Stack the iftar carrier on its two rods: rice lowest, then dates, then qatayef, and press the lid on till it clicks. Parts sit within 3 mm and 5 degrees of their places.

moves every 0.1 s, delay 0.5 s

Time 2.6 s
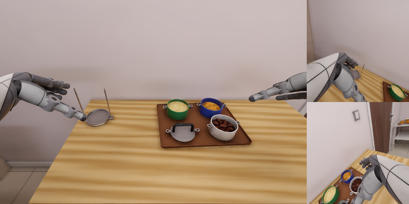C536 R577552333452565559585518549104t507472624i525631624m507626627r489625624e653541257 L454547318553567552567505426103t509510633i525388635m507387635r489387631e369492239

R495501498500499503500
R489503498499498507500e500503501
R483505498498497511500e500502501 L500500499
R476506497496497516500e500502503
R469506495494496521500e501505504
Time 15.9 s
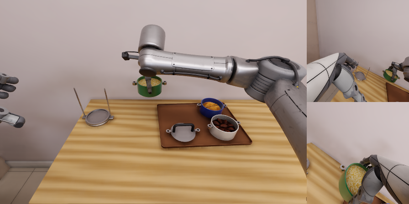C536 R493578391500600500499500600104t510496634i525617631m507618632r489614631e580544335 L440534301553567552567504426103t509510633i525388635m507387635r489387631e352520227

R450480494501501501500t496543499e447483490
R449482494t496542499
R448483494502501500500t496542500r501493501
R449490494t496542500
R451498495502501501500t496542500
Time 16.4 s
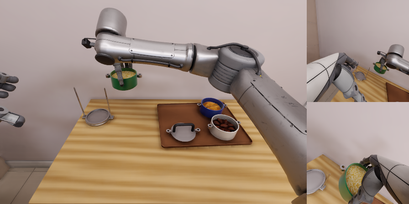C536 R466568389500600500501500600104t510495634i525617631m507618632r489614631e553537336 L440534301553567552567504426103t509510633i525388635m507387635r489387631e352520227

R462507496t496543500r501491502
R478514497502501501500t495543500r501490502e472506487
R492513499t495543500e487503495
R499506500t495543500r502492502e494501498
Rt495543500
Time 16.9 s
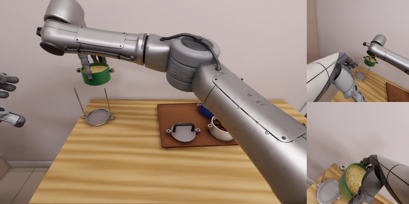C536 R438562387500600500502500600104t510495634i526616631m507618632r489614631e523530328 L440534301553567552567504426103t509510633i525388635m507387635r489387631e352519227

Rt495543500m501485502
Rt495543499r501494501
Rt495543499
Rt495543499m500484501
R504497498t495542499r501492502
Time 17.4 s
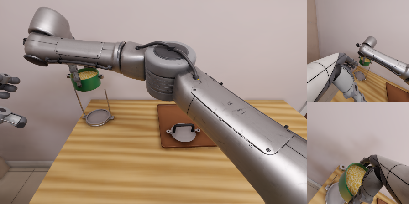C536 R429568386500600502504498600104t509495634i526616631m507618632r489614631e510532322 L441535302553567552567504426103t509510633i525388635m507387635r489387631e352519227

R504497498t495542499r501491502
Rt495542499
Rt495542499r501493501
Rt495542500
R501499498t495542500
R501505499499501499500t495542500r501491502
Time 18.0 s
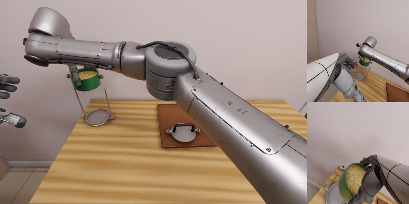C536 R429568386499600502504498600104t510496634i526617631m507618632r489614631e511532323 L441535301553567552567504426103t509510633i525388635m507387635r489387631e352519227

R501514500499502499500t495543499r502490502e491505496
R501521499t495543499e496504499
R502524499t495543499r502491502e500507502
R502520499500500500500t495542499e499510501
R502513499t495542500e498509500
R502510498t495542500i497479505r501492502e499507500
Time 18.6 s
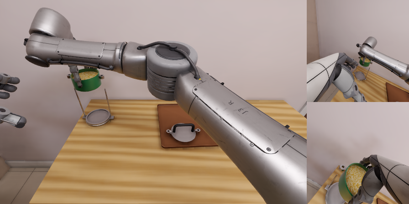C536 R429569386500600501504499600104t510495634i526616631m507618632r489614631e510532323 L440535301553567552567504426103t509510633i525388635m507387635r489387631e352519228

R502510498t495542500e499506500
R501515498t495543499r501493501e497507500
R501522499t495543499r502494501e497506499
R501531499t495542499e497508499
R501538499t495542499r502491502e495506498
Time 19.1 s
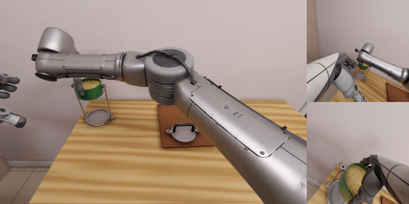C536 R429580387500600501505499600104t510495634i526616631m507618632r490614631e511536323 L441535301553567552567504426103t509510633i525388635m507387635r489387631e352519227

R502543498t495542499e495508498
R502543498t495542499e495516498
R502534498t495542499r501493502e495520499
R501521499t495542499e496515498
R502511499t495542499r501494501
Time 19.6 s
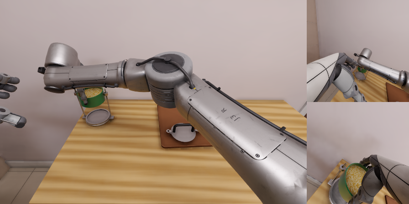C536 R429591387501600501505499600104t510496634i526617631m507618632r490614631e511539324 L440535301553567552567504426103t509510633i525388635m507387635r489387631e352519227

R501507498t495542499
R501504498t495542499
R501502499t494542499r502492502
R502500499t494542499r502491502
Rt494542499r502492502
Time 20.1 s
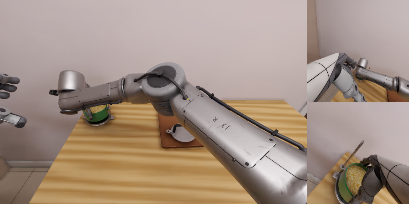C536 R430612387501600500505499600104t510495633i526617631m507618632r489614631e510545324 L441535301553567552567504426103t509510633i525388635m507387635r489387631e352519227

Rt494542499r501493501
Rt494542499
R501501499t495532501i497484504m500488501r501495501
Rt498510502i499495502m500496501r501498501
R501500499t500499500i500501500m500501500r500501500
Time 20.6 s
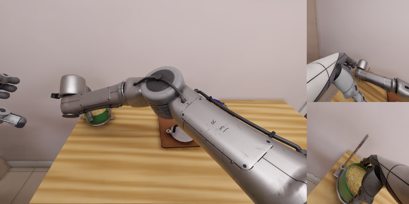C536 R429615387501600501505499600104t510495633i526617631m507618632r490614631e510547324 L440535302553567552567504426103t509510633i525388635m507387635r489387631e352519228

hold
R502499498i500500499m500501499r500501499
R502498498t500501500i500500499r500501499
R502495499t500500501i500502498m500503497r500503498
R502486499t499492498i499508495m500507495r500507496
R505475498t498483492i499512491m500510493r500509494
R513463497500499500500t498482491i499512492m499509494r500509494
R524456496t499489495i499507496m499504497e528468511
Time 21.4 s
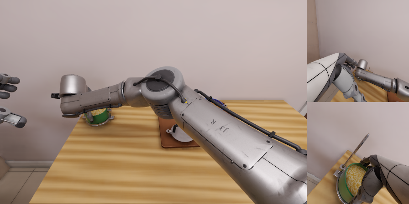C536 R430615387501600501505499600104t509493633i526619630m507620632r489616630e510547324 L440535302553567552567504426103t509510633i525388635m507387635r489387631e352519228

R537461494499498500500t500498499i500502500m499500500e541465514
R546470491i500499501e551469514
R554480491499498500500i500497502m500498502e557477514
R557488490499498500500m500498502e559485512
R558497490499498499500i500497502e558490508
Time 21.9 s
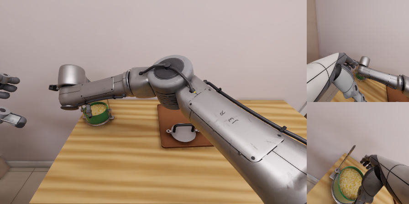C536 R433603386500600501504499600104t507477627i525632621m507630624r489626624e514541326 L441535302554567552567504426103t509510633i525388635m507387635r489387631e353519228

R558501490498498499500i500497502e556492504
R559504490498498499500i500497502e557495501
R559504490498498500500i500498502e557498498
R559504490499498500500e556500495
R559505490499498499500i500499501e556499491
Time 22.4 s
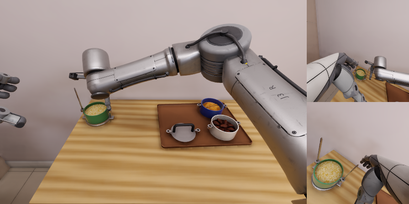C536 R458591382499600502501498600104t507476626i525631623m506628626r489628623e542526333 L440535302554567552567504426103t509510633i525388635m507387635r489387631e352520228

R558505490499498499500e553500488
R558505490e553501485
R559505490499499500500e554502481
R559505490499498500500e553502477
R559505491499498499500e551503474
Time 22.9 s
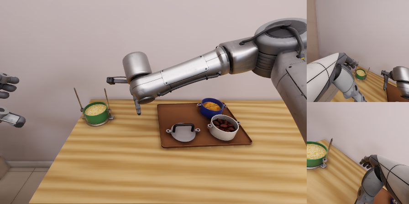C536 R487593377499600501497499600104t507476626i525627626m506628626r489628623e572524333 L440534302554567552567504426103t509510633i525388635m507387635r489387631e352520227

R557503491499498499500e549502471
R557504490499498500500e547502467
R557504490499498500500
R558505490
R557504490500498500500
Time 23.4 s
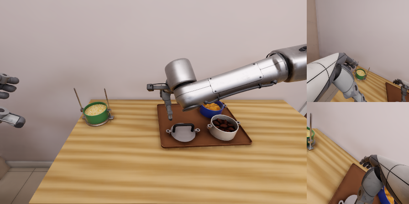C536 R517596372500600501494499600104t507476626i525627626m506628626r489628623e601524323 L440535302554567552567504426103t509510633i525388635m507387635r489387631e351520227

R557506490500498500500
R556507490500498500500e531500456
R554509491
R550511491499499500500
R538515493499498500500
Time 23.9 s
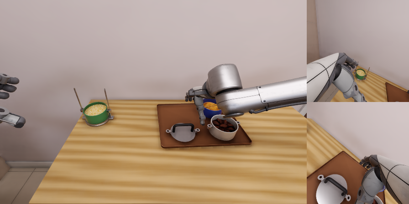C536 R547598367500600500490500600104t507476626i525627626m506628626r489628623e626525305 L440535302554567552567504426103t509510633i525388635m507387635r489387631e351520227

R525515496500498500500
R512510498
hold
hold
hold
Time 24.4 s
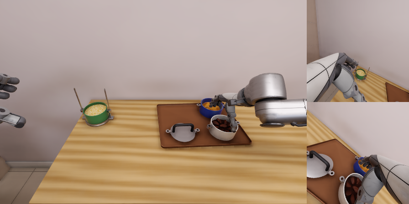C536 R575604362500600500487500599104t507476626i525627626m506628626r489628623e642527282 L440535302553567552567504426103t509510633i525388635m507387635r489387631e351520228

hold
hold
R499499500
R498500500
hold
R499499499
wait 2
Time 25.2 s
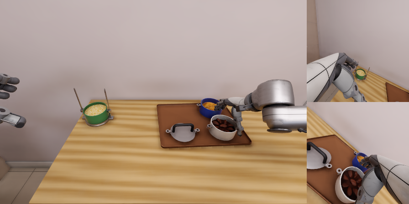C536 R579607362500600500485500599104t507476626i525627626m506628626r489628623e644528278 L440535302553567552567504426103t509510633i525388635m507387635r489387631e351520228

R500509499
R500518499
R500519499
R500515499
R500510499
R500505499
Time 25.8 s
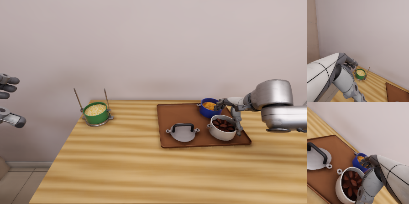C536 R578608362500600500485500599104t507476626i525627626m506628626r489628623e644528278 L440535302553567552567505426103t509510633i525388635m507387635r489387631e351520228

R500502499
hold
hold
hold
Rt501504501i500497503m500496503r499496503
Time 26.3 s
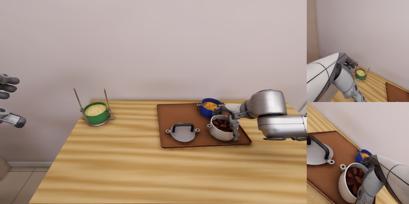C536 R578616362500600500485500599104t507476626i525627626m506628626r489628623e644532281 L440535302553567552567504426103t509510633i525388635m507387635r489387631e351520228

Rt501505502i500495504m500495504r499494504
Rt501505502i500494504m500494504r500494504
Rt500504502i500492504m500494503r500494503
Ri500498501m500494503r500495503
R500499499m500495503r500495503
Rm501500500r500496503
Ri500499500m500501499r500495502
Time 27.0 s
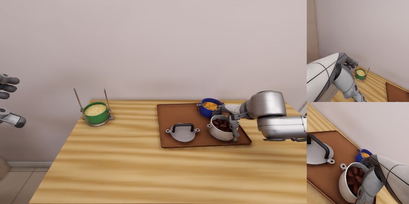C536 R578616362500600500485500599104t507479627i525624628m506624629r488624625e644533281 L440535302553567552567504426103t509510633i525388635m507387635r489387631e351520228

Rt500504502r500494501
Rt501505503r500499500
hold
Rt500504502r500501500
Rt500504502
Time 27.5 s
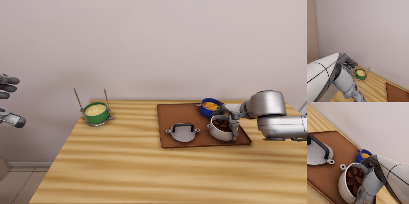C536 R578616362500600500486500599104t508483629i525622630m506619633r489616630e644533281 L440535302553567552567504426103t509510633i525388635m507387635r489387631e351520228

Rt501505502
Rt500501500m500499500
Rt500519504i499491503m500494501r500497501
Rt501536504i499481506m500489502r500494501
Rt501548501i499473506m500484502r501492502
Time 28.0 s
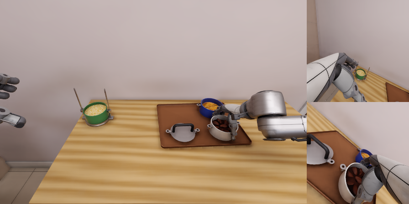C536 R578616362500600500485500599104t508488632i525621630m506620631r488615630e644533281 L440535302553567552567505426103t509510633i525388635m507387635r489387631e351520228

Rt500545500r501492502
Rt500542500m500484502r501491502
Rt500542500r501493501
Rt499542500
Rt499542500
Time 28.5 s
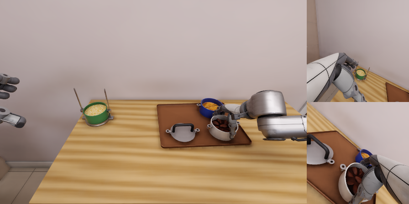C536 R578616362500600500486500599104t510496634i525618631m506619632r488614630e644533281 L440535302553567552567504426103t509510633i525388635m507387635r489387631e351520228

R500498499t499543500r501492502
R500494500t499543500
R500488500t499543500
R499479499t499543500i498477505r501492502
R499472499t499543500r501493502e499485494
R500467499t499543500
R500465499t498543500r501494501
R500470499t498543500r501496501
